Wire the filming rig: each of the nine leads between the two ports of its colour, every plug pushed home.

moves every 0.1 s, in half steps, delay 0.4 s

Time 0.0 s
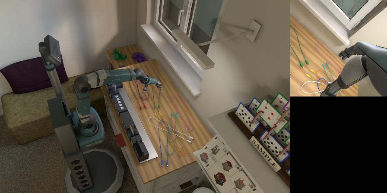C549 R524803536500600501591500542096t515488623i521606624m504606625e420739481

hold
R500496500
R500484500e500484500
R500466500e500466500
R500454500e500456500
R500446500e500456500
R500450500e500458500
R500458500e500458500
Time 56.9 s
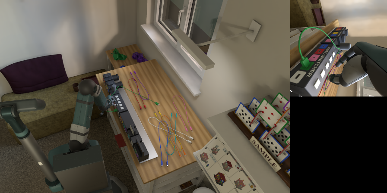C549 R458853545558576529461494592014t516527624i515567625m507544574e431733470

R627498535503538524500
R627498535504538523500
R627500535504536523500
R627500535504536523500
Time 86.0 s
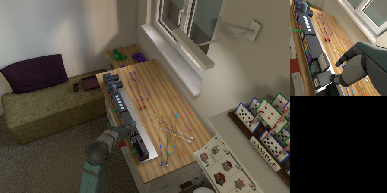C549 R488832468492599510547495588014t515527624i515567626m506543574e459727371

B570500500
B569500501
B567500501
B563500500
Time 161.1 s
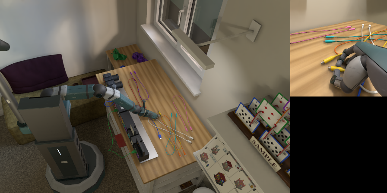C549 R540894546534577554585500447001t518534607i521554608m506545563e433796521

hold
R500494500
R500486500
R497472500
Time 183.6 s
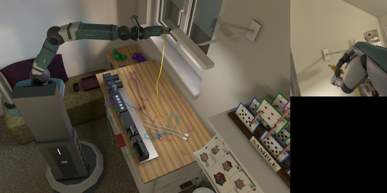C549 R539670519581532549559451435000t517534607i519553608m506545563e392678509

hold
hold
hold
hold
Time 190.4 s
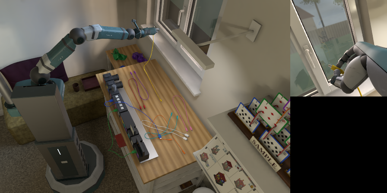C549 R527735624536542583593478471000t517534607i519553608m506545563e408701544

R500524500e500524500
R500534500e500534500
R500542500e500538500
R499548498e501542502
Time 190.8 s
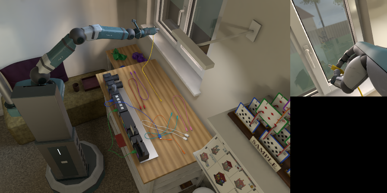C549 R527735624536542583593478471000t517534607i519553608m506545563e408701544

R500546500e500542500
R500540500e500540500
R500540500e500540500
R500538500e500540500
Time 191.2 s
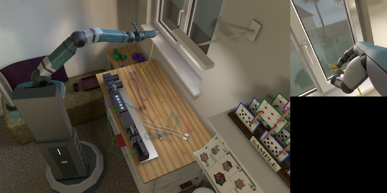C549 R528742624536542583593478471000t517534607i519553608m506545563e408708544

R500538500e500540500
R499540498e500540500
R499538498e499540498
R500540500e500542500
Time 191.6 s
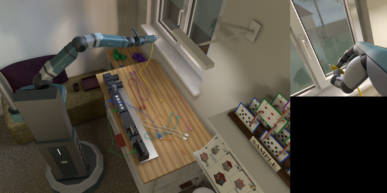C549 R528752624536542583593478471000t517534607i519553608m506545563e408717544

R500542500e500542500
R500542500e500542500
R500540500e500542500
R500538500e500540500
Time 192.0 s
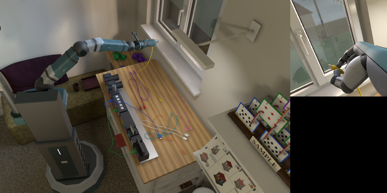C549 R528760624536542583593478471000t517534607i519553608m506545563e408725544

R500540500e500540500
R500540500e500540500
R498540501e500540500
R498538501e500540500
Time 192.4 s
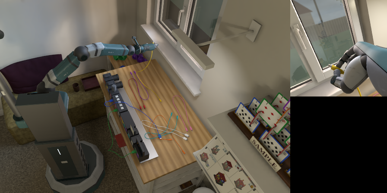C549 R528770624536542583593478471000t517534607i519553608m506545563e408735544

R500534500e499538498
R499526498e499536498
R499516498e499524498
hold
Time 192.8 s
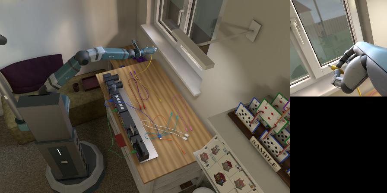C549 R528778624536542583593478471000t517534607i519553608m506545563e408743544

R500502500
hold
hold
R500500500
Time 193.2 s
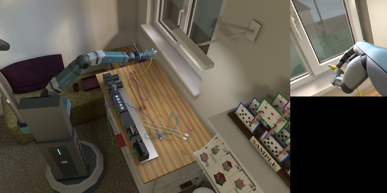C549 R527784624536542583593478471000t517534607i519553608m506545563e408751544

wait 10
R482506500502500506500
R459512502503500513500
R425520502506498522500
R399528503508498530500
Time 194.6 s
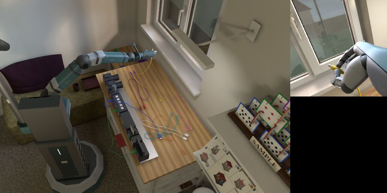C549 R528784624536542583593478471000t517534607i519553608m506545563e408751544

R384534504508500536500
R376536505507500539500
R373536508506500540500
R373536508505500539500
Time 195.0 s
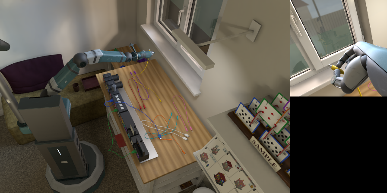C549 R519787624532542585595487471000t517534607i519553608m506545563e403745542

R372538506502500538500
R372538506502502538500
R375538503499502538500
R377544499498504537500
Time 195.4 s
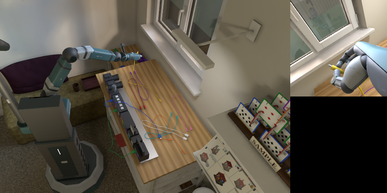C549 R496794624521544587595512471000t517534607i519553608m506545563e390732539

R379550489498506537500
R381556482495506537500
R384560474492508536500
R387564472491508535500
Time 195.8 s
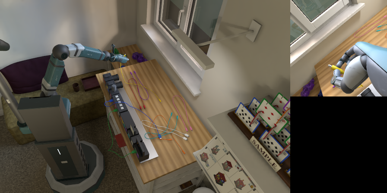C549 R466803625509546588586541470000t517534607i519553608m506545563e378725535

R391566470491510532500
R396570469490510531500
R410582467487512530500
R427594466485516529500
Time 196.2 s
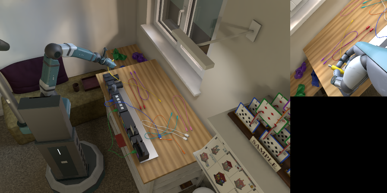C549 R441815620502550587571561464000t517534607i519553608m506545563e369721531

R443604462484518527500
R454610463486518523500
R465610469489514515500
R476608476492508509500
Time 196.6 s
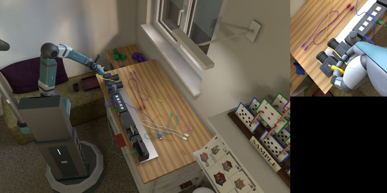C549 R420830613497556583552572454000t517534607i519553608m506545563e365720531

R484602482495504504500
R492596488498502501500
R505582496500502500500
R514566501500502500500
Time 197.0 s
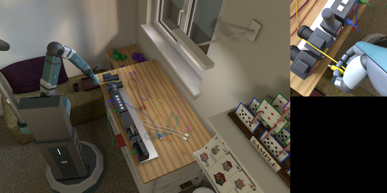C549 R409854605498563578534574441000t517534607i519553608m506545563e371725542

R517546504500502500500
R515526505500502500500
R510512502
hold
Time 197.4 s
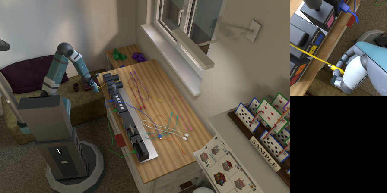C549 R407873602498564577531573440000t517534607i519553608m506545563e380737556

hold
hold
hold
hold
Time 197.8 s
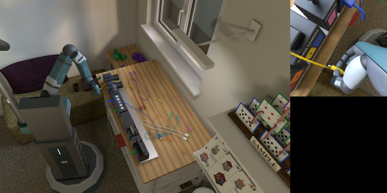C549 R411882603499564577530573439000t517534607i519553608m506545563e385743560

hold
R504500502498502501500
R516500510497506503500
R530500516495510507500
R541500520495512507500
R544500520495512504500
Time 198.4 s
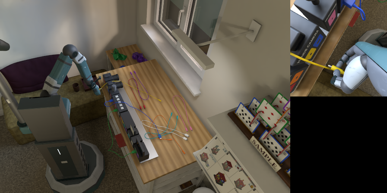C549 R411882603499564577530573439000t517534607i519553608m506545563e385743560

R536500516497508503500
R526500512
R518500508500502500500
R512500505
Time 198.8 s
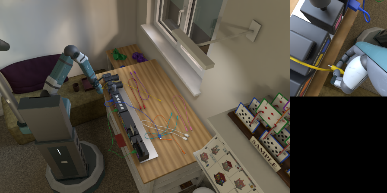C549 R418882607502567575522572435000t517534607i519553608m506545563e387744560

R510500502502500499500
R508502501503498497500
R507502502502500499500
R507500505
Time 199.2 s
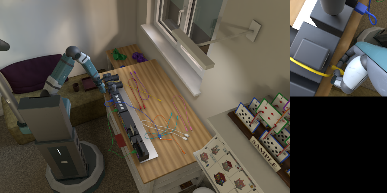C549 R423882609504567574520572433000t517534607i519553608m506545563e389746560

R507498505498502501500
R507498505498502501500t504515491i503485490
R507500505498502501500
hold
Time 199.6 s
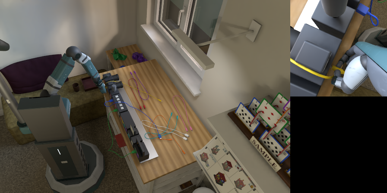C549 R424882609504567574520572434000t515534607i519553608m506545563e389747560

hold
R509500508503508500500t505518489i504482487
R511500509506512500500t506524484i506477481
R508500509504510499500t506525483i506476480
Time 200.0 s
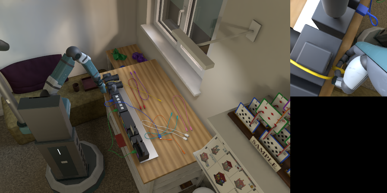C549 R424882609504568574519572433000t515534607i519553609m506545563e390747560

Rt506526482i506476479
R508500506498504504500i506475479
R512500508495508507500
R516500510495510507500
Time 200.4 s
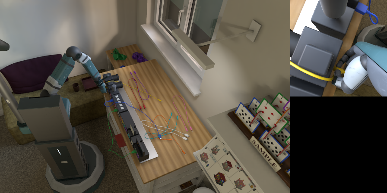C549 R425882610508566575515573434000t515534607i519553609m506545563e390747561

R518500511495510507500i506475477
R518500511
hold
R512502508506494495500
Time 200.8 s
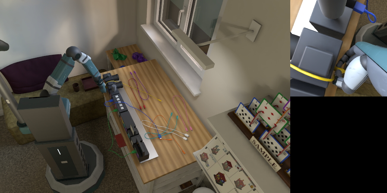C549 R425882610509567573512573432000t514535607i519553610m506545563e390747561

R507502505509488489500
R507502505506490492500
hold
hold
